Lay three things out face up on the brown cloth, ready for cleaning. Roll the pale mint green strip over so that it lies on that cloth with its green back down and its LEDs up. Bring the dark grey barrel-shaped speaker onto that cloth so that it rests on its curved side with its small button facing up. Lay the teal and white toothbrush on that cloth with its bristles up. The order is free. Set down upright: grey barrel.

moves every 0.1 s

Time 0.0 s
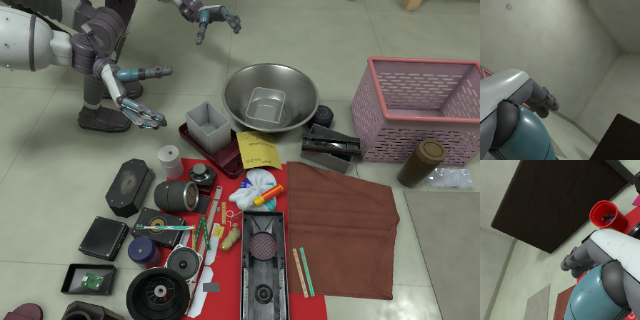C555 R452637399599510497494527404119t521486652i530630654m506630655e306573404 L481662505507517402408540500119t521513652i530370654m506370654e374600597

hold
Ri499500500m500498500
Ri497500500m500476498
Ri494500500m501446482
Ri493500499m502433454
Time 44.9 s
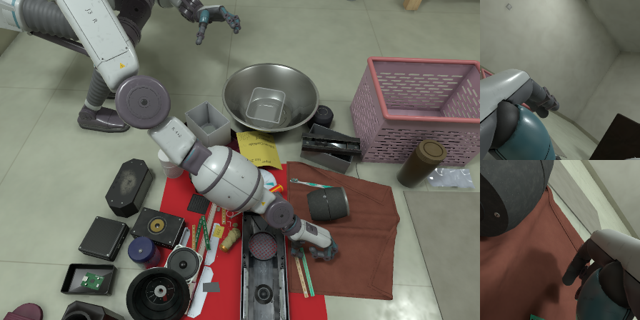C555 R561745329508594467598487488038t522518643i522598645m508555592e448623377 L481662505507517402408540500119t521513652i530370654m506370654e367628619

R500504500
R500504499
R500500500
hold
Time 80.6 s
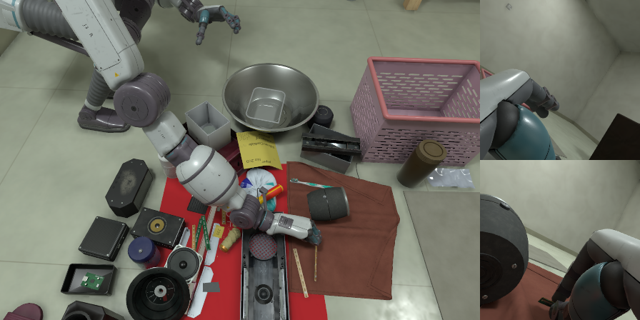C555 R563741341563576483568436465000t522549653i525567655m508555579e441639397 L481662505507517402408540500119t521513652i530370654m506370654e368628619

R500505500e513494501
R501505501
R500505500
R500504500
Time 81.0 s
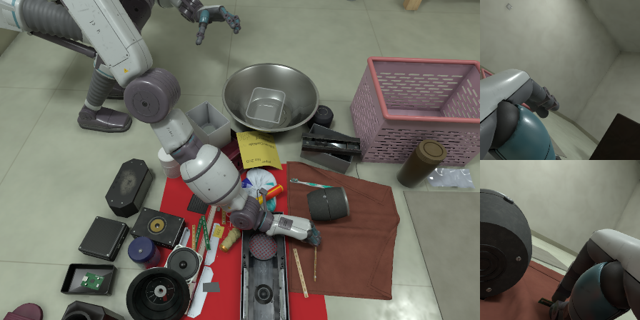C555 R563743341563576482568435465000t522549653i525567655m508555579e448636397 L481662505507517402408540500119t521513652i530370654m506370654e368628619

R499504501
R500500500
hold
hold
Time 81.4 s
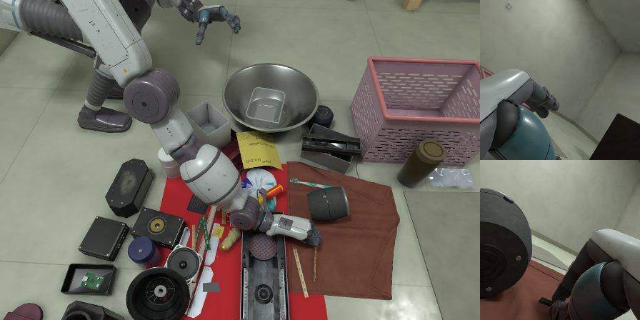C555 R563743341563576483568436465000t522550652i525567655m508555579e448636397 L481662505507517402408540500119t521513652i530370654m506370654e368628619

hold
R500500501
hold
R500500500t500504499m500500501
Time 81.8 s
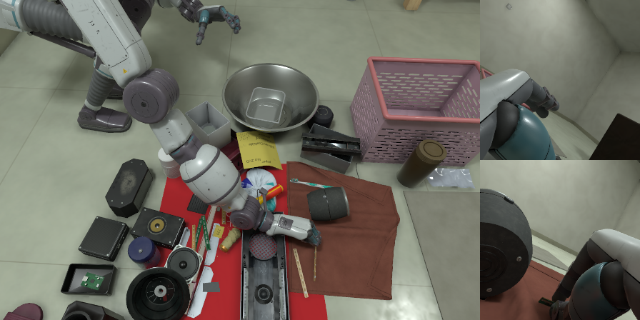C555 R563743341563576483568436465000t521550652i525567655m508555579e447636397 L481662505507517402408540500119t521513652i530370654m506370654e368628619

R499499500t500499500i500499499m500500502
R498498500t500493500i499506500m500499509
R497498500t500491500i499509500m500497510
R497497500t500491501i499510501m500500510
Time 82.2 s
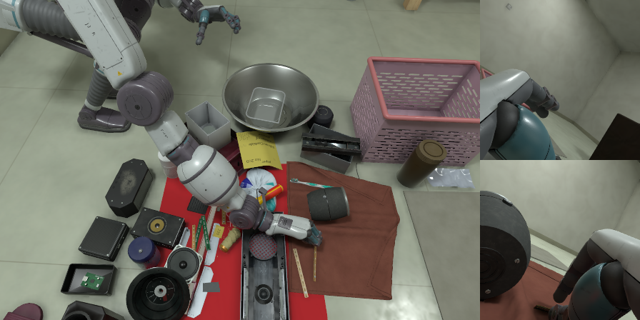C555 R562742341563576483568436465000t521544652i524573655m508553588e443638397 L481662505507517402408540500119t521513652i530370654m506370654e368628619

R497498501t500492501i499505500m500501506
R496498501t500493501m500501503
R495498501m500500502
R493497501m500500501
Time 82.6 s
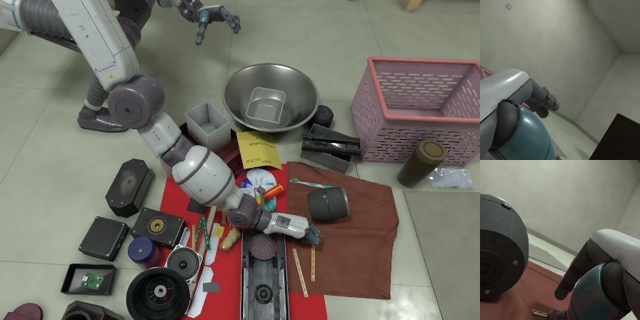C555 R561741341563576483568436465007t521538653i524577655m508554593e436641397 L481662505507517402408540500119t521513652i530370654m506370654e368628619

R492496501
R491492501
R491485502t500502500
R492478502t500503500
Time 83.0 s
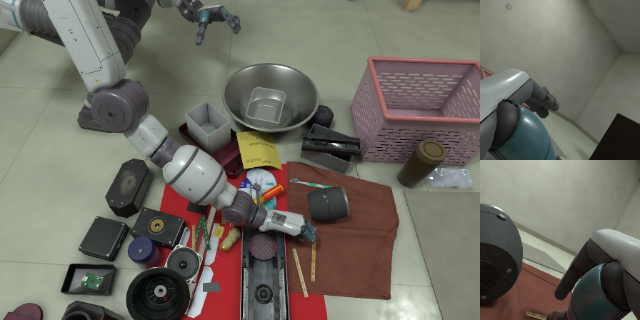C555 R557736342562576483569436465008t521537653i524577655m508554593e425644397 L481662505507517402408540500119t521513652i530370654m506370654e368628619

R493473501499500500500t500503500
R494468501498500500500t500502500
R495464502496500500500
R495466502496500500500
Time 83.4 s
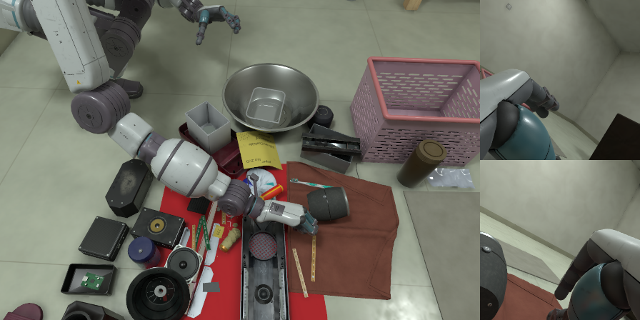C555 R554721343562576480569435468006t522540653i524577655m508554593e410648399 L481662505507517402408540500119t521513652i530370654m506370654e368628619

R496473500496500500500
R498482500
hold
R500499500
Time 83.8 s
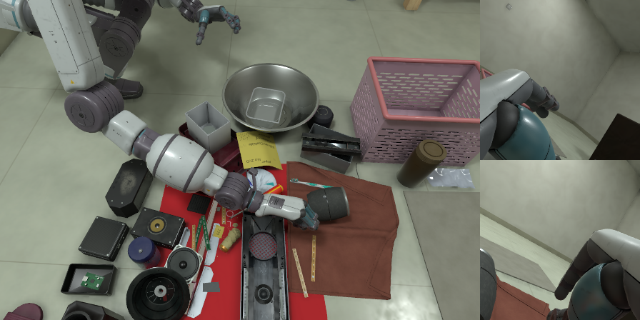C555 R553715343561576478569435469005t522540653i524577655m508554593e405649401 L481662505507517402408540500119t521513652i530370654m506370654e368628619

hold
R500500500
R497495502499500501500t500496500i500504500
R490486504499500504500t500493500i499507500
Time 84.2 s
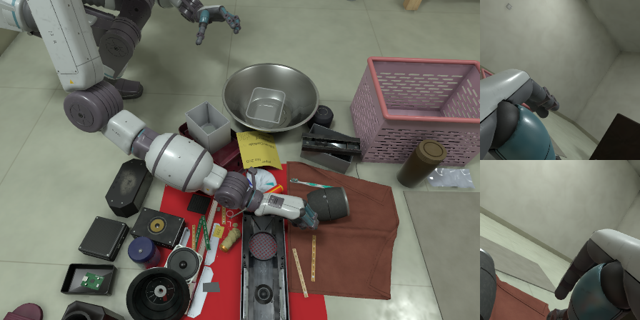C555 R552714343560576477570435470008t521538653i524578654m508554593e404650401 L481662505507517402408540500119t521513652i530370654m506370654e368628619

R483476506499500507500t500490500i499510500
R478469508499501508500t500489500i498511500
R476466509498501509500t500488500i498511500
R475465509498501510500t500488500i499511500
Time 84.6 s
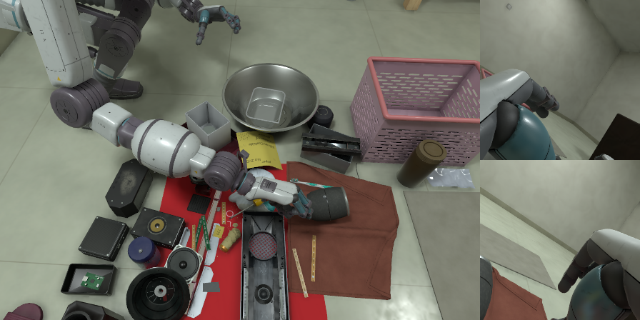C555 R542700347550583475578444470028t521525653i522592655m509554593e392652407 L481662505507517402408540500119t521513652i530370654m506370654e368628619

R476465509498501510500t500488500i499511500
R476466510498501510500t500489500i500511500
R477468509499501509500t500489500i500511500
R481472507499501508500t500489500i500511500
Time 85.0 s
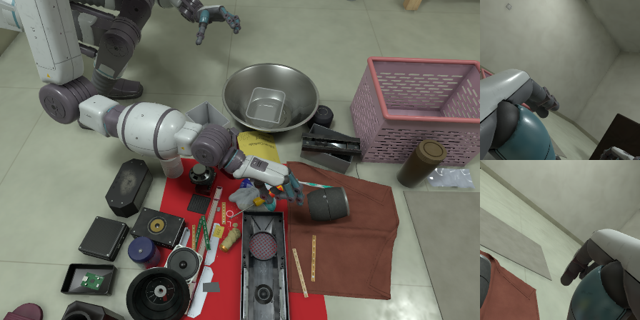C555 R531686351538588472584455470049t521511654i521606655m508554593e383652411 L481662505507517402408540500119t521513652i530370654m506370654e368628619

R487481505499501506500t500488500i500511500
R494491503t500488500i500511500
Rt500488500i500511500
Rt500489499i500511499
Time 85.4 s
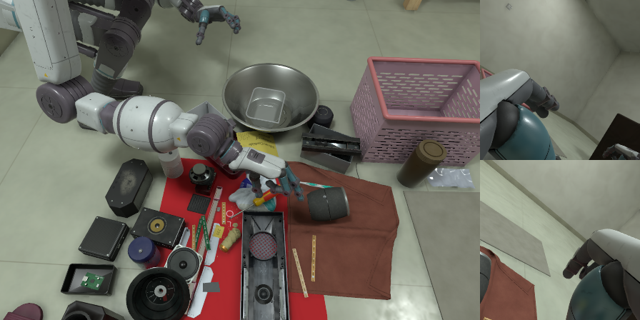C555 R529683352534590471586458470072t521495654i521621655m508554593e381652412 L481662505507517402408540500119t521513652i530370654m506370654e368628619

Rt500490498i500510498
Rt500492498i500507498
hold
hold
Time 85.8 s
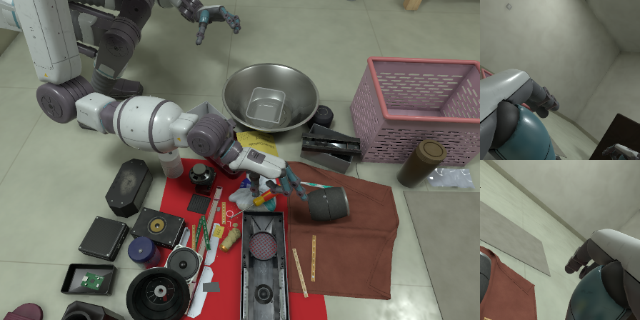C555 R529683352534590471586458470085t521486652i521629653m508554593e381652412 L481662505507517402408540500119t521513652i530370654m506370654e368628619

hold
hold
hold
hold
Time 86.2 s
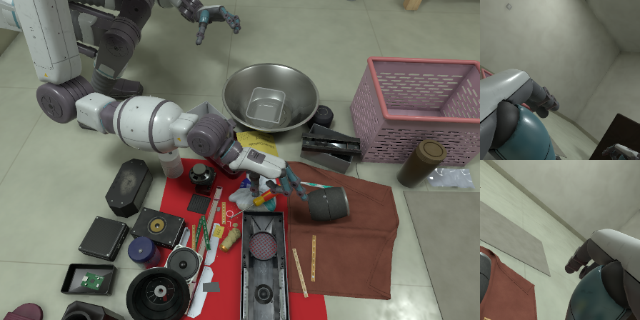C555 R529683352534590471586458470085t521486651i521629653m508554593e381652412 L481662505507517402408540500119t521513652i530370654m506370654e368628619

hold
hold
hold
hold
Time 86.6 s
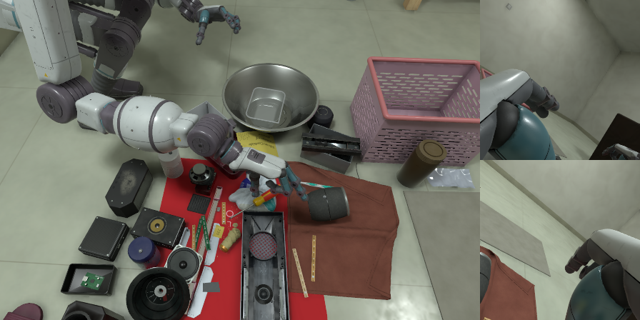C555 R529683352534590471586458470085t521486651i521629653m508554593e381652412 L481662505507517402408540500119t521513652i530370654m506370654e368628619

done
